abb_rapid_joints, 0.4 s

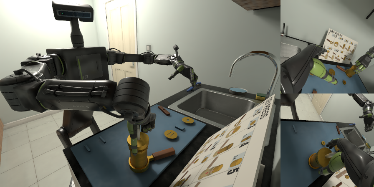R joints 87 33 -83 52 122 -94 -91, 552 -206 124, 0 0 -100, -37 93 0, 85, tips 15 -3 124, 24 97 125, 7 97 125, -10 40 66, -22 39 59. L joints 78 58 -76 88 -50 35 -157, 582 169 235, -7 -90 -43, -100 7 0, 96, tips 15 12 123, 21 -106 124, 4 -106 125, -13 -107 122, -28 -104 102. Torso joints 475. Base. Camera 743 -488 420, -49 79 -37, 85 52 -3
T_ROB_R: MoveAbsJ [86.7,32.7,-82.7,51.7,121.6,-93.5,-90.7], vmax, fine, tool0;
T_ROB_R: g_MoveTo 85.3;
T_ROB_R: Set_thumb [14.7,-3.3,124.4];
T_ROB_R: Set_index [23.7,96.8,125.3];
T_ROB_R: Set_middle [6.7,97.3,125.0];
T_ROB_R: Set_ring [-10.1,40.0,66.1];
T_ROB_R: Set_little [-21.7,38.8,59.5];
T_ROB_L: MoveAbsJ [78.1,58.3,-75.8,87.5,-49.8,34.7,-156.7], vmax, fine, tool0;
T_ROB_L: g_MoveTo 96.0;
T_ROB_L: Set_thumb [15.0,12.0,123.1];
T_ROB_L: Set_index [21.1,-105.7,124.2];
T_ROB_L: Set_middle [4.0,-106.2,125.3];
T_ROB_L: Set_ring [-12.5,-106.9,121.5];
T_ROB_L: Set_little [-28.1,-104.4,102.2];
Set_torso [475.3];
Set_base [0.0,0.0,0.0];

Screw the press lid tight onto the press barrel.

T_ROB_R: MoveAbsJ [86.5,32.8,-82.8,52.1,121.4,-93.2,-90.5], vmax, fine, tool0;
T_ROB_R: g_MoveTo 61.4;
T_ROB_R: Set_thumb [14.7,8.7,124.4];
T_ROB_R: Set_index [23.7,84.8,125.3];
T_ROB_R: Set_middle [6.7,84.3,125.0];
T_ROB_R: Set_ring [-10.2,40.0,65.5];
T_ROB_R: Set_little [-21.4,38.7,59.5];
T_ROB_L: MoveAbsJ [78.1,58.3,-75.8,87.4,-49.7,34.8,-156.7], vmax, fine, tool0;
T_ROB_L: Set_thumb [15.0,11.9,123.1];
Set_base [0.1,-0.1,0.0];
